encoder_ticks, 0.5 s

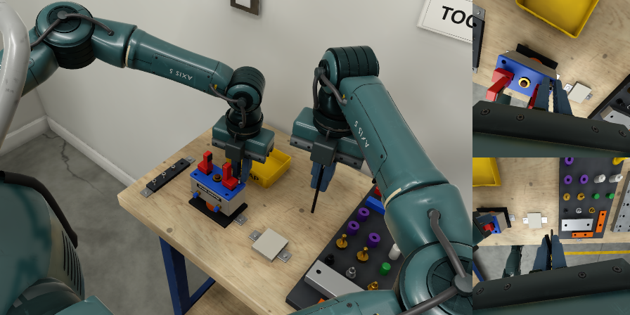R joints 106 39 -93 89 -77 98 -142, 496 -196 223, -2 0 -100, 20 -98 0, 4. L joints 105 2 -115 69 -67 75 -106, 509 -20 111, -1 1 -100, 23 -97 -1, 8. Torso joints 398. Base. Camera 57 -368 707, 56 45 -69, 64 -77 2
3253,2495,985,3057,1170,3160,434,4,3243,2071,744,2836,1291,2897,844,8,398,0,0,2048

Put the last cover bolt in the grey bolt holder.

3252,2496,985,3057,1170,3160,434,0,3273,2212,732,2923,1280,2902,634,0,398,0,0,2048
